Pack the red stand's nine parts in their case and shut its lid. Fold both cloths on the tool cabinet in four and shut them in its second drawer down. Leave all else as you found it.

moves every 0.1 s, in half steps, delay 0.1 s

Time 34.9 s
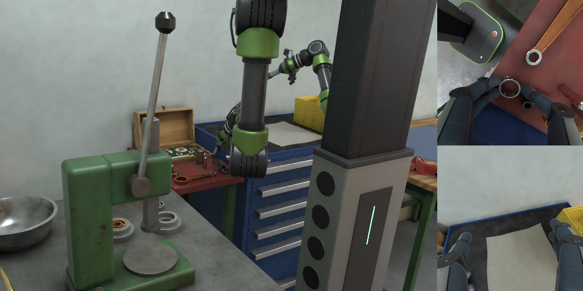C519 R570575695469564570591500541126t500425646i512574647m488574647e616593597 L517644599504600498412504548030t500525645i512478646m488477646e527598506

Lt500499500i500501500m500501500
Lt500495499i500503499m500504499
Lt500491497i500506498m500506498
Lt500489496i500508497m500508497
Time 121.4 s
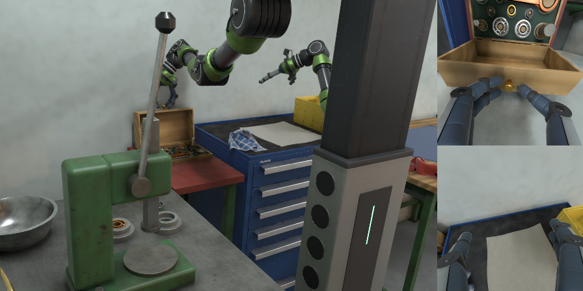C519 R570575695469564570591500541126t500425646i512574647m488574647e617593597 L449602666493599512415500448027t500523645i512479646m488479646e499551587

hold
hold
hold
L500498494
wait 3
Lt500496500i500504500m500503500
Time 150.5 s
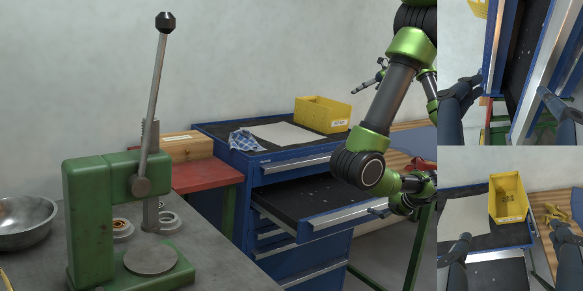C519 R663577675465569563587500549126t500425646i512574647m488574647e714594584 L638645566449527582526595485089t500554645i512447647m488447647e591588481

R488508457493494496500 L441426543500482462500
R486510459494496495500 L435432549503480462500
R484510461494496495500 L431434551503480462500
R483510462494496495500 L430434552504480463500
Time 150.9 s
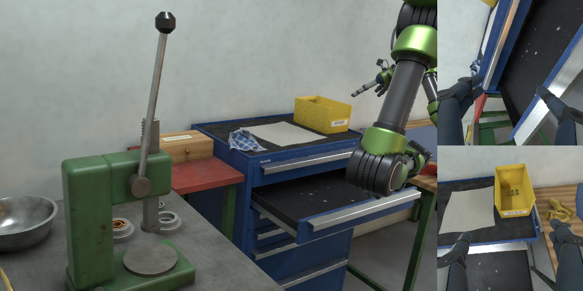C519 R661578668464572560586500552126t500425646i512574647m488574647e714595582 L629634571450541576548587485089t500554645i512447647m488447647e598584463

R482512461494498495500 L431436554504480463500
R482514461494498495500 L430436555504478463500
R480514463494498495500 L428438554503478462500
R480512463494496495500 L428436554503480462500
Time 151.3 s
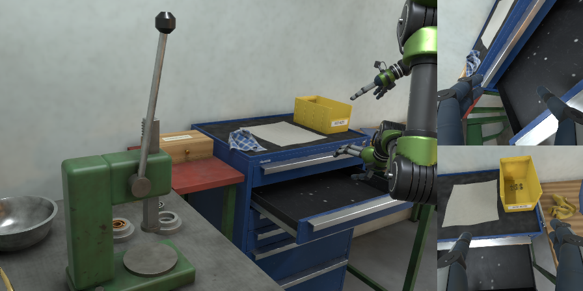C519 R657580662465575557585499553126t500425646i512574647m488574647e714596579 L619624580451551571566575493089t500554645i512447647m488447647e618586457

R480512463494496495500 L430438552503480462500
R480512463494496495500 L430436552503480462500
R479512461493498493500 L430438552501480463500
R479512461493498493500 L428438551501480463500
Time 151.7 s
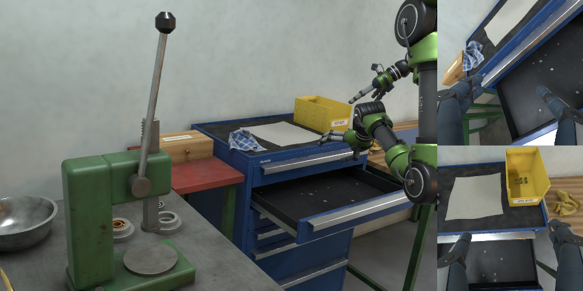C519 R654583656467577554584498555126t500425646i512574647m488574647e713596577 L608615589455560566581559502089t500554645i512447647m488447647e632592469

R479512461494498495500 L431440551501480463500
R482512461494496495500 L435448552500478465500
R482512461494496495500 L440458556496476466500
R482512461494496495500 L447468563490472469500
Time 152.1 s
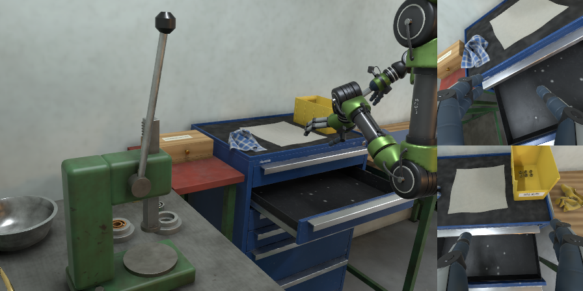C519 R651585651469580551583497556126t500425646i512574647m488574647e713596575 L597606597461569561591541512089t500554645i512447647m488447647e632597489

R479512461494498495500 L452476567488470472500
R479514461494498495500 L456482571486470474500
R479514461494498495500 L459486571486470474500
R482512461494496495500 L459488571485470472500
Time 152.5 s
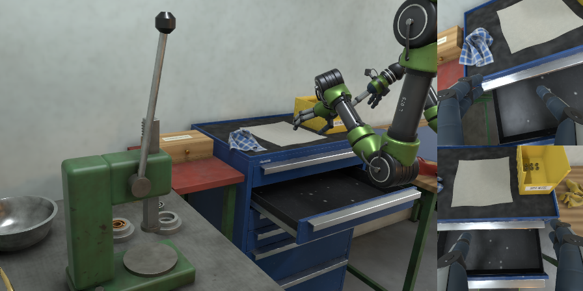C519 R647587645471583548582496557126t500425646i512574647m488574647e713596573 L589602608465578551593526524089t500554645i512447647m488447647e624597508

R482512461494496495500 L457488570485470472500
R480512463494496495500 L457488570485470472500
R480512463493498493500 L459488571486468474500
R480512463493498493500 L459488571486468474500
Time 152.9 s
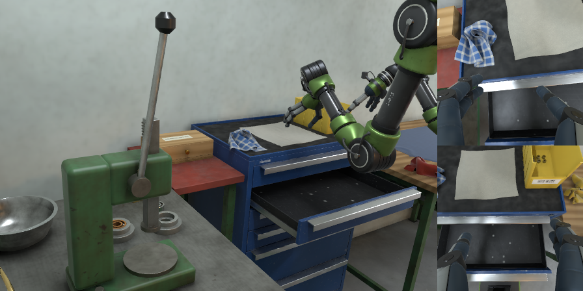C519 R644590639473585544581495559126t500425646i512574647m488574647e713597571 L582601619470587538591515538089t500554645i512447647m488447647e615594525

R479512461494498495500 L459488571486470474500
R480512460494496495500 L459488568485470472500
R482514461494496495500 L459488568485470472500
R482514461494496495500 L459488568486470474500
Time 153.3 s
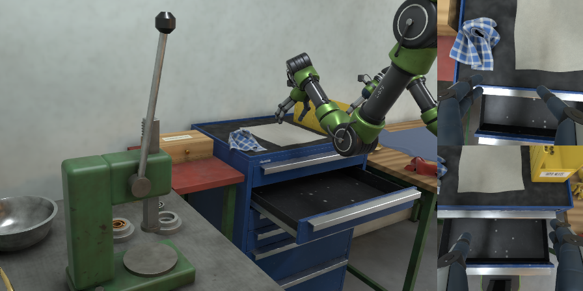C519 R641592633475588541580495560126t500425646i512574647m488574647e712597570 L576599631478594526585506552089t500554645i512447647m488447647e607587540

R480512463494498495500 L459488568486470474500
R483510468494498495500 L464488559488474478500
R486508474 L473490546491480483500
L484494526495488490500
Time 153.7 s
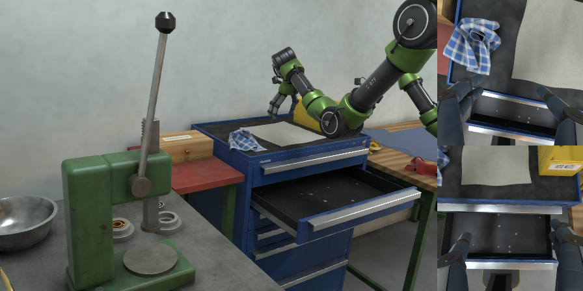C519 R637594627478590538579494561126t500425646i512574647m488574647e712597569 L569598642489598515576499565089t500554645i512447647m488447647e600578552

R497502489 L493496513
hold
hold
hold
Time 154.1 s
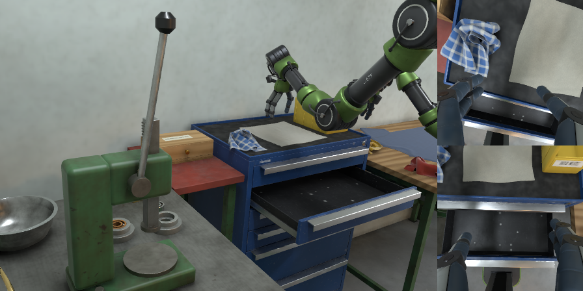C519 R636595625478590537579494562126t500425646i512574647m488574647e711597569 L567598645493599512572497569089t500554645i512447647m488447647e597575556

hold
hold
B505500497
B515501492
B525501487
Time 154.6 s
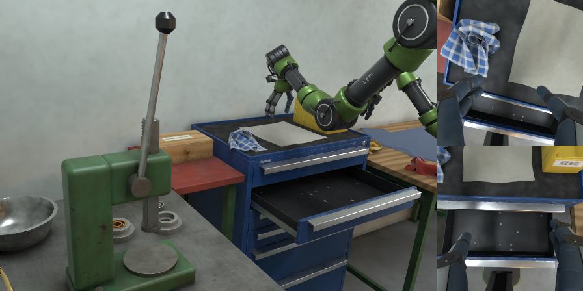C519 R636595626478590537579494561126t500425646i512574647m488574647e711597569 L567597646492599512572497569089t500554645i512447647m488447647e597575557

B534501483
B541502480
B546502477
B549501475
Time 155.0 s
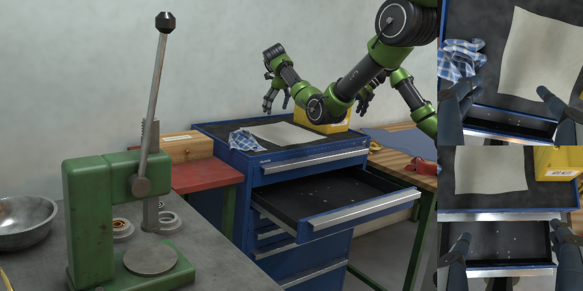C519 R634595640480590538582494557126t500425646i512574647m488574647e706597580 L566597663493599513576497565089t500554645i512447647m488447647e591575573

B550501474
B548502475
L504496496 B544502477
B538501480
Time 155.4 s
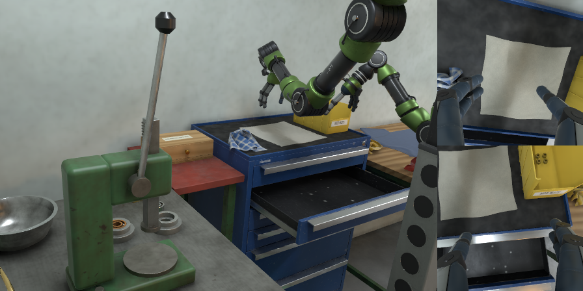C519 R632595662483590539586494551126t500425646i512574647m488574647e699597596 L566598691494599513580497559089t500554645i512447647m488447647e585575598

B531501484
B522501489
B511500494
hold
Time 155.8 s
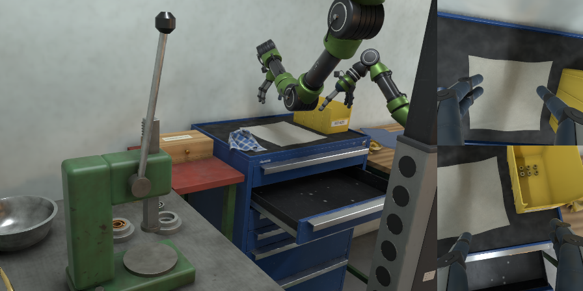C519 R632595677485591540588494547126t500425646i512574647m488574647e696597607 L567598709495599513583497555089t500554645i512447647m488447647e581575614

hold
hold
hold
hold
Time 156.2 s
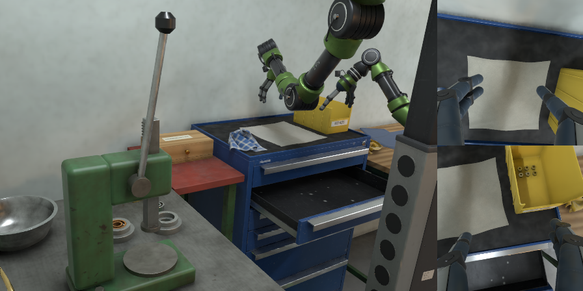C519 R633594676485590540588494546126t500425646i512574647m488574647e696597607 L568597708495599514584497555089t500554645i512447647m488447647e581575615

hold
hold
hold
hold
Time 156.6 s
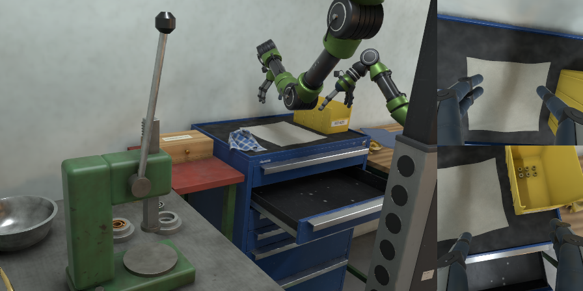C519 R632595677485591540588494546126t500425646i512574647m488574647e696597607 L568598709495599513584497555089t500554645i512447647m488447647e581575616

hold
hold
hold
hold
